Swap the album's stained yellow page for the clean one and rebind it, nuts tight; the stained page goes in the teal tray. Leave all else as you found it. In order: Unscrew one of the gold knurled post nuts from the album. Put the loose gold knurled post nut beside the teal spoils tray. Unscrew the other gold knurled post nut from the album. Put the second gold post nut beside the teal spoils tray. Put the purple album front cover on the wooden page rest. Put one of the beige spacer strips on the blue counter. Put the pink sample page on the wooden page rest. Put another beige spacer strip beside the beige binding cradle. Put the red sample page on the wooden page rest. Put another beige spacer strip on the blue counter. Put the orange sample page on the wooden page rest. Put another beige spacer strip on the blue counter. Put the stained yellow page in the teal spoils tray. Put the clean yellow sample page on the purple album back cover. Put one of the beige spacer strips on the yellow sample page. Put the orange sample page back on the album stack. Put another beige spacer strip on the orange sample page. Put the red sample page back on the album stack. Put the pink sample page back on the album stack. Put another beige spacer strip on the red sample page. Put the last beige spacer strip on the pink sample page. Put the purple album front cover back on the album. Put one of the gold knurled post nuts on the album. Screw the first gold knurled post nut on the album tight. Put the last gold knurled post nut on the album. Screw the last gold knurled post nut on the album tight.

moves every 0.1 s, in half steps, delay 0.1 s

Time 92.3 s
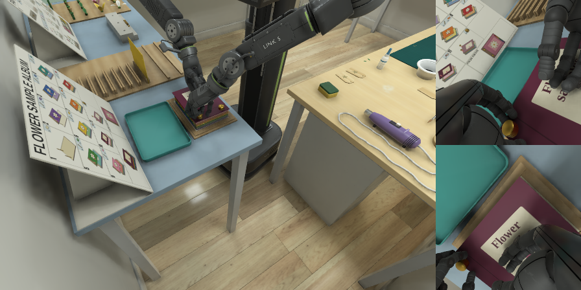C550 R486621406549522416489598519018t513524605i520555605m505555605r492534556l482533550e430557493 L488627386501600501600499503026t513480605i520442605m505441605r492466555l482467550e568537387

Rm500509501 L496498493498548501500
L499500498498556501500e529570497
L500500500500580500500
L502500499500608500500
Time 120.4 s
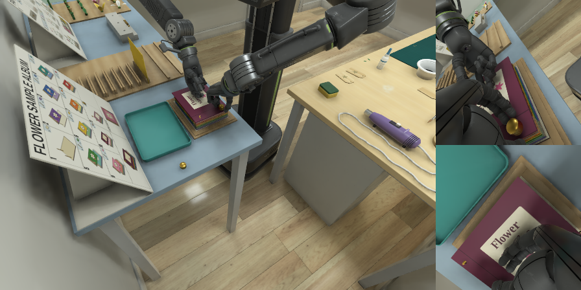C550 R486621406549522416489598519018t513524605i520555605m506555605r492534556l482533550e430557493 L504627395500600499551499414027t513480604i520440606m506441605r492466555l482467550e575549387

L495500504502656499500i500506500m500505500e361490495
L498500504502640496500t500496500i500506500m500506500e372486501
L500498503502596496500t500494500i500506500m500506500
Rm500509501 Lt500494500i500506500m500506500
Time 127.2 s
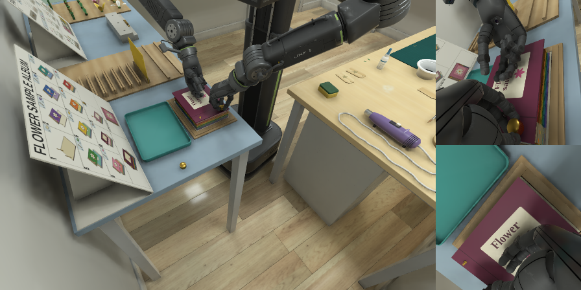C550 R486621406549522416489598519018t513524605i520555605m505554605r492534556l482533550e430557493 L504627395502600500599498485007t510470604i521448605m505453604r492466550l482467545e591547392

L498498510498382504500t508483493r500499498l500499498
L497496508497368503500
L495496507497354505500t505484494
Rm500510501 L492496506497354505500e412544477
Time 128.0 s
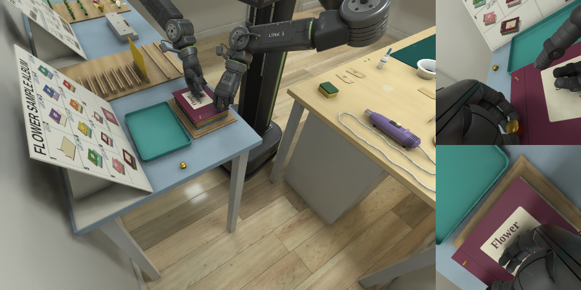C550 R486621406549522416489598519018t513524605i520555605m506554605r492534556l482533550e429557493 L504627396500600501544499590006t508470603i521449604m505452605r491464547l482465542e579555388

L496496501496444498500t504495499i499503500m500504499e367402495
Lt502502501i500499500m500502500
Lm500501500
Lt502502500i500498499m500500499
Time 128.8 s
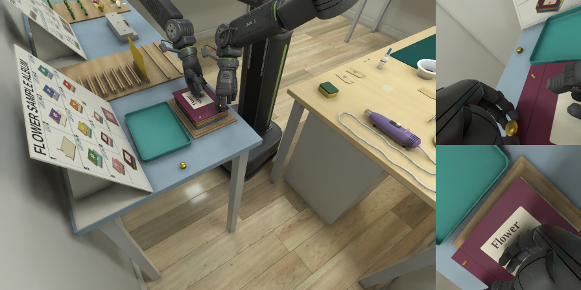C550 R486621406549522416489598519018t513524605i520555605m505555605r492534556l482533550e429557493 L504627396500600500510500599015t507474604i521446605m504448605r491464547l482465543e557539386

Lt503503500i499499500m501494500r500501503l500501503
Rm500509501 L501498502t502501500m500499500
L501498502500530500500r500500502l501502503
L501500502500576500500e585512498
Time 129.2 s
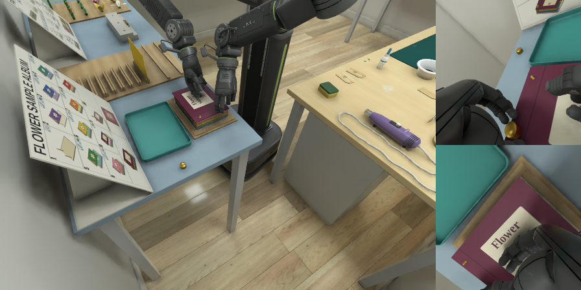C550 R486621406549522416489598519018t513524605i520555605m505555605r492534556l482533550e429557493 L503627397500600500511500599026t512480604i520442605m505440605r491466551l481466546e558539386

L501500502500618500500l501501502e641530506
L504500502501642502500r500500502e677546517
Rm501509501e500510503 L504498499500650503500l500500501e673552534
L506498498500650503500i500500501r500500502e636538536
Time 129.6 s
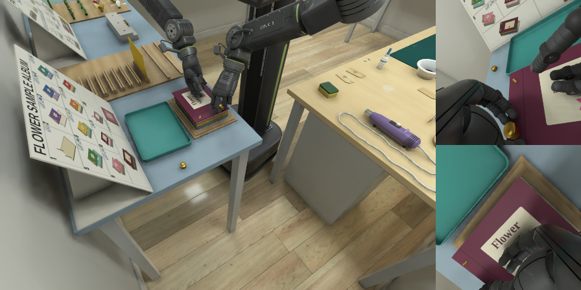C550 R486621406549522416489598519018t513524605i520555605m505555605r492534556l482533550e429557493 L503627397501600502558498582026t512480604i520442605m505441605r491466553l482468549e574542387

L503498495498638504500m500501501l500500501
L500498494498618507500i501499501
L498498494499598508500
L498498494500586506500m500499500e475468492
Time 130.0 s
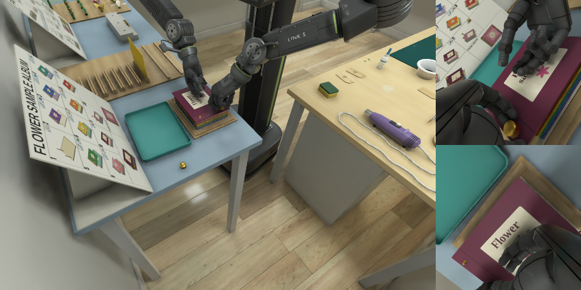C550 R486621406549522416489598519018t513524605i520555605m506555605r492534556l482533550e430557493 L504627397502600501599498511025t512480604i520442605m505442605r491466555l482468550e590544391

Rm500509501 L496500493500584503500e482502491
Re500512503 L495500494500592503500e482528494
L497498500501600502500
L497498503503616503500
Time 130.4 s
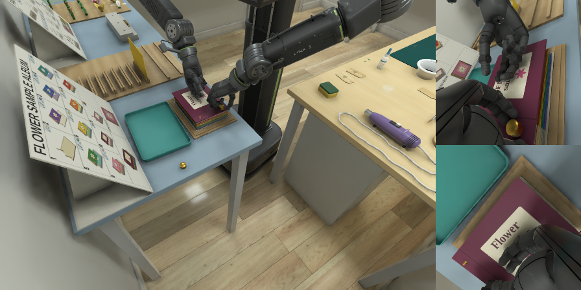C550 R486621406549522416489598519018t513524605i520555605m505554605r492534556l482533550e430557493 L504627395502600499593498463026t512480604i520441606m505441605r491466555l482468550e587545390

L495498504504632502500i500501500
L495498504504646502500e392522479
L495500504503652500500i500502499m500501500e374510481
L495498504503656500500t501496500i500506500m500505500
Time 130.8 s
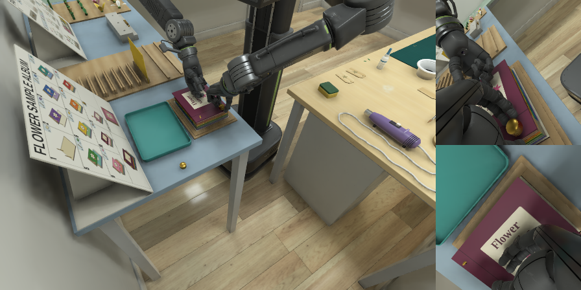C550 R486621406549522416489598519018t513524605i520555605m505555605r492534556l482533550e430557493 L504627395500600499555499416026t512480604i520442606m505441605r491466555l482468550e578548388

L495498504502656499500e358484497
L497498503500628497500t500496500i500505500m500505500e379470503
L497498500499580498500t500497500i500501500m500505500
L500498500499538498500t500497500m500505500e453480503
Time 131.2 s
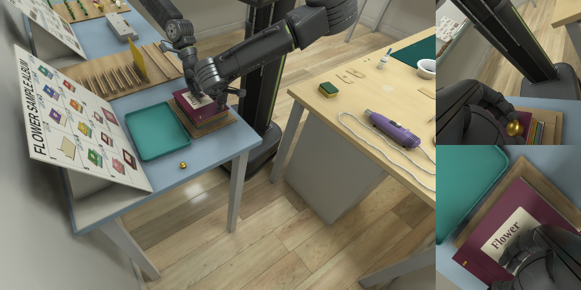C550 R486621406549522416489598519018t513524605i520555605m505554605r492534556l482533550e430557493 L503627396499600500475500403017t513476604i520447606m505446605r491466555l482468550e558547386

Lt500497501m500505500
L502498499499474498500t500496501m500500499
L502500499499424498500t500495500m500500499
L503500500499382498500t500498499i499502499m500502499
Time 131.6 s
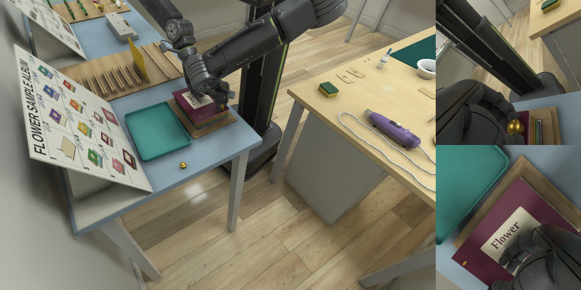C550 R486621406549522416489598519018t513524605i520555605m505554605r492534556l482533550e430557493 L503627396500600500466500406013t512473605i520446606m505449605r491466555l482468550e555545386

L504500502500356500500t501494498i499505499m500506499e623514500
Rm501510501 L504500502501346502500t503489496i499508498m500507498r500500497l501499498
L503498500501342502500t503485495i499508498m500507497
L501498502504352502500e619510525
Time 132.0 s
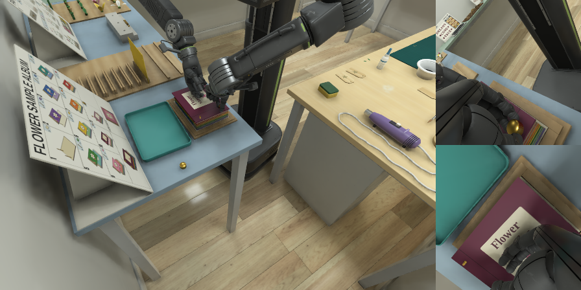C550 R486621406549522416489598519018t513524605i520555605m505554605r492534556l482533550e429557493 L504627396500600498530498405010t511472605i520448605m505451605r491466554l482467549e570546386

L503498503503366503500t504486495r500500498l501500498
L501498504503380503500r500500498
Rm500510501e501510502 L501498507501390504500r500500498l500500498e555500519
L499498508501396504500
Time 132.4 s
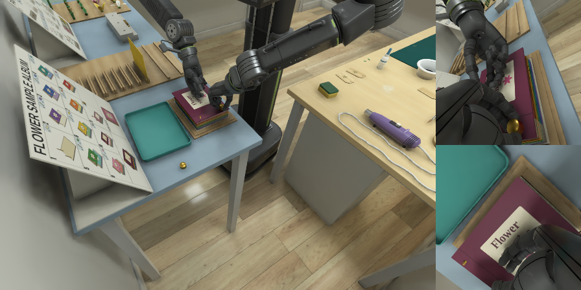C550 R486621406549522416489598519018t513524605i520555605m506555605r492534556l482533550e430557493 L504627395502600499588498453009t511471604i521448605m505451605r491466551l483467547e586546390

L499498508501400504500r500500498l500500498
L498500507500394503500
L498498507500380503500
L495498504498366504500t506487496r500499498l500499499
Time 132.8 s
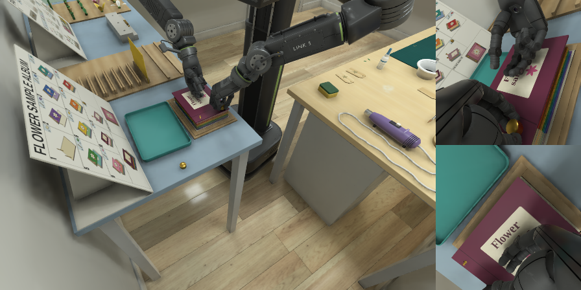C550 R486621406549522416489598519018t513524605i520555605m505555605r492534556l482533550e430557493 L504627396502600500600498507009t511471604i521449605m505450605r492466549l482467545e592548392

L495498504497354505500
L494498502497356505500e412542477
L494498505497376505500e403526475
L491498508498400504500e375468470
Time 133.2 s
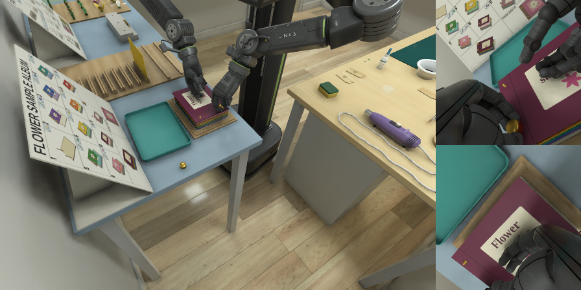C550 R486621406549522416489598519018t513524605i520555605m505555605r492534556l482533550e430557493 L505627396502600501568498573009t512472604i521449605m505451605r492465548l482466544e587554390

Re500508503 L491498508498416501500e346410474
L494498502497428500500t504489497i499504499m500506498r500499499l500499499e341382483
L497496500496448498500t502497499i500502499m500504499r500499500l500499500e378408496
L499496498496476498500t501502500i500499500m500502500r500501500l500500501
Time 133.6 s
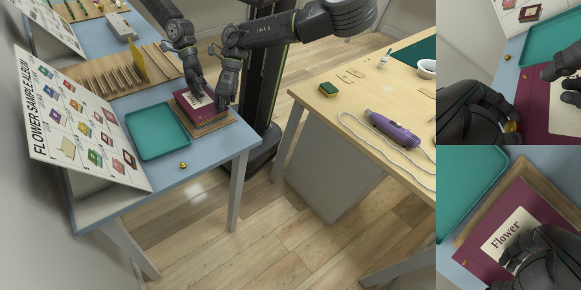C550 R486621406549522416489597519018t513524605i520555605m505555605r492534556l482533550e430556493 L504627397499600501519499598010t511471604i520449605m505448605r492465547l482465543e561542386

L499498498499534498500t501502500m500501500r500501500l500501501
L500498500502588499500t501502500i500498500m500500499e599510502
L500498503502630499500t501502500i500497500m500499499e657536511
Rm500509502e500510503 L503498503500648500500t501505500i500494500m500494500r500500501e680554526
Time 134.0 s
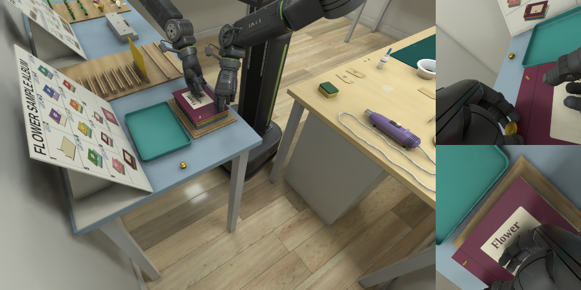C550 R486621406549522416489598519018t513524605i520555605m505555605r492534556l482533550e430557493 L503627396500600501530499595014t512474605i520448605m505448606r492465547l481466544e563539386

L503498500498650501500i500494500m501493500r500500503l501501502e659546535
Rm500509501 L505498496498646504500t500504500i500494500m501493500r500501503l501502503e611526532
L503498495498630507500r500501505l501501504
Rm500508500 L499498496501608507500
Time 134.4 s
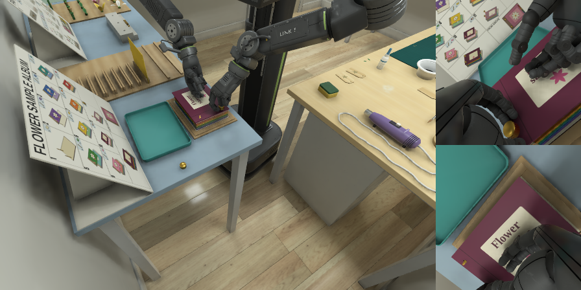C550 R486621406549522416489598519018t513524605i520555605m505555606r492534556l482533550e430557493 L504627397504600501594496535026t512479604i520441605m506441605r492466550l482468546e590546391

L496498495501590507500i500499501r500500503l500500502e479458494
Rm500508501 L495498494501582504500e474476491
Re500508503 L496498493500586503500r500500502l500500501e482512494
Re498516507 L497498497500594503500i500501500m500502500e481534493
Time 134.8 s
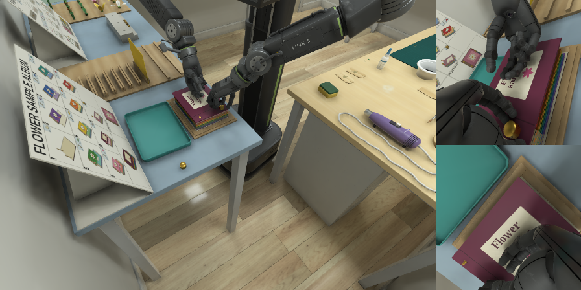C550 R486621406549522416489598519018t513524605i520555605m505555605r492534556l482533550e430556493 L504627396501600500599499488028t512480604i520440606m506439605r492467554l482468549e588542390

L498498501503606503500l500500501
L497498503504622502500
L495498504504638502500i500501500
L494498505503650500500i500501500e385518479
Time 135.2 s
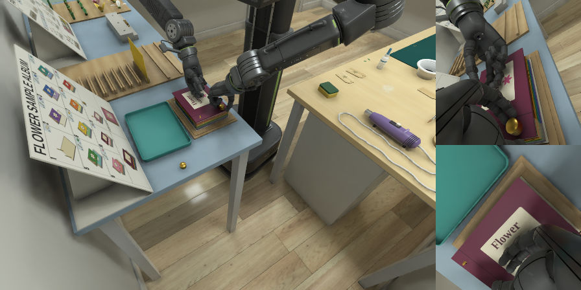C550 R486621406549522416489598519018t513524605i520555605m505554606r492534556l482533550e429557493 L504627395501600499572498431027t512480604i520441606m506441605r492467555l482468550e581548388

L494498505503656500500t500497500i500503500m500502500e368506484
Rm501509500 L495498504502658499500t500495500i500506500m500505500e364494492
Re500508503 L495498504502650499500e362478499
L497498503500608497500t500496500i500506500m500505500
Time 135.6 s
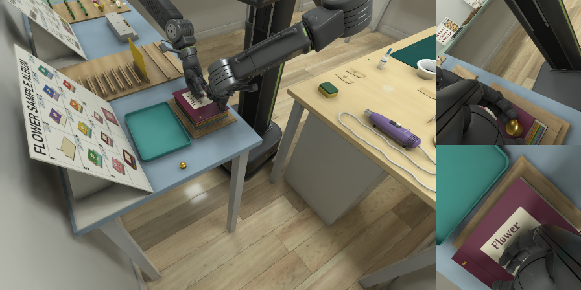C550 R486621406549522416489598519018t513524605i520555605m505554605r492534556l482533550e430557493 L504627396499600499506500400022t512478604i520444606m506443605r492467555l482468550e566549386

L498496501500562497500t500496500m500505500
Lt500496500i500501499m500505500
Rm500511502 Lt500496500i500500499m500505500
Lt500498499i499504499m499501499
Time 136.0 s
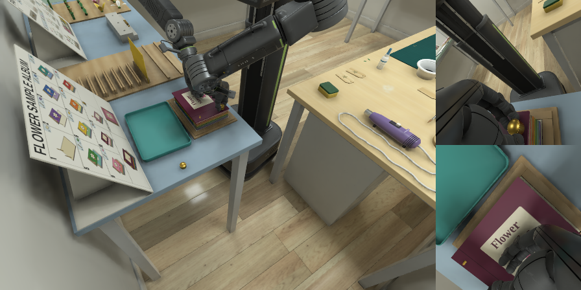C550 R486621406549522416489598519017t513524605i520555605m505553604r492534556l482533550e430557493 L503627396499600500461500408013t512473605i520447606m506449605r492467555l482468550e554546386

Lt501494498i499507499m499503498r500499499l500499499
Lt501491497i499508499m499504498r500500497l501500498
L500500500500496500500i499507498l501500498
L501500502500462500500i499507498r500500498l501500498e524494498
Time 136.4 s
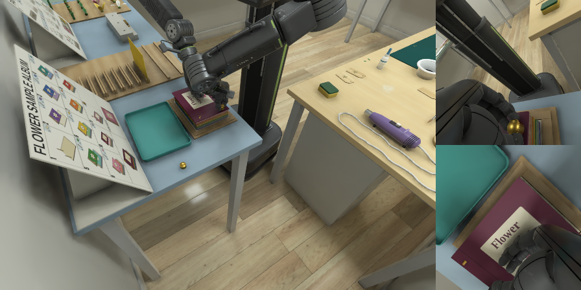C550 R486621406549522416489598519018t513524605i520555605m505554605r492534556l482533550e430557493 L503627396500600500460500409011t512472604i520448606m505450605r492466554l482467549e553546386

L501500502500414500500t502490497m500504498r500500498l501500498
L501500502500376500500i499508498r500500498l500500498
L503498500500354500500t503488496i498508497r500500498l500500498
Rm501511501 L504498502500346500500t503487496i498508497m500504499r500500498l500500498
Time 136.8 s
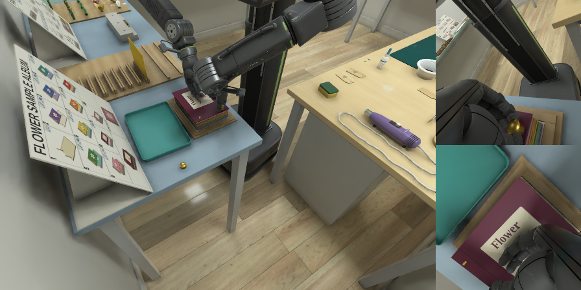C550 R486621406549522416489598519018t513524605i520555605m505554605r492534556l482533550e430557493 L503627396500600499503499400009t511472604i521449606m505451604r492467551l483467546e566546386

L504498502501344502500r500500498e632506519
L503498503503354503500t504487496r500499498l500499498e614508523
L503498503503366503500
Re500508503 L501498504501378504500e573502521
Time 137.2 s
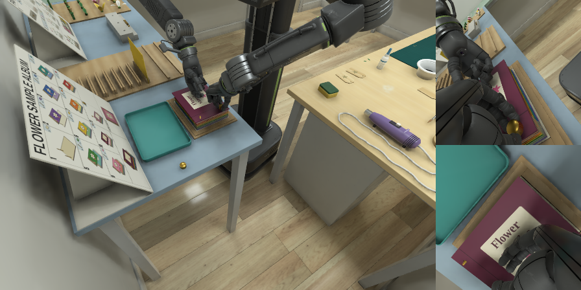C550 R486621406549522416489598519018t513524605i520555605m506555605r492534556l482533550e430557493 L504627396502600499570498428009t510471604i520449605m505451605r492466549l482467544e581546388

Rm500510501 L500498506501388504500e559512523
L499498508501394504500i498509497m500504498r499499499l500499500
Rm500509501 L498498507501396504500
L498498507500388503500
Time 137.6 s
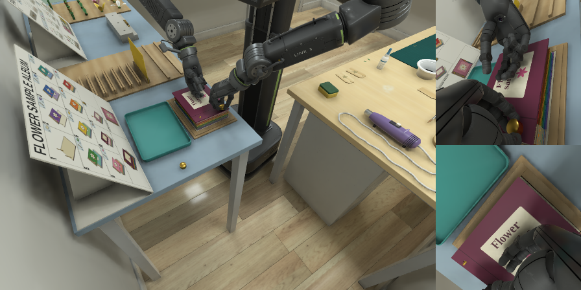C550 R486621406549522416489598519018t513524605i520555605m505555605r492534556l482533550e430557493 L504627396502600499599498485008t510471604i520449605m505451605r492465548l482466543e591547392

L495498507498374504500
L495498504498360504500t506488496r500499499l500499499
L494496505497350505500e425538477
L494496505497366505500
